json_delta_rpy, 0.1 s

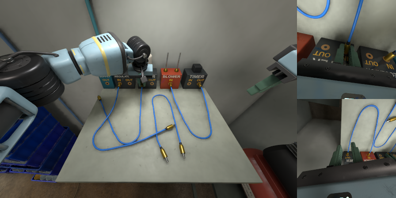R 445 -326 191, 27 8 -96, -31 95 0, 25. L 665 36 47, 27 -1 -96, 1 100 -1, 14. Base. Head 0 45. Camera 217 0 381, 70 0 -71, 0 -100 0

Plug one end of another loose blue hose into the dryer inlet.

{"left": {"position": {"x": -0.7, "y": -0.1, "z": 0.0}, "grip": 0.23}}
